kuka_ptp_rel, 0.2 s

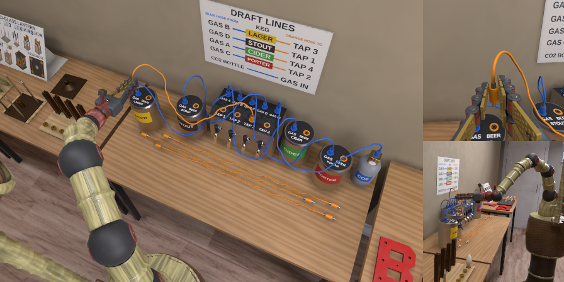R joints -49 23 38 74 -112 58 -42, 720 460 1156, 99 -6 -15, -6 -100 1, 17. Torso joints 256. Base. Camera -8 -294 2242, 46 26 -85, 40 -91 -6

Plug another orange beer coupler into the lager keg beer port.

PTP_REL {A1 0.81, A2 5.29, A3 1.04, A4 -3.45, A5 -2.39, A6 0.76, A7 3.39}
GRIP(0.0)
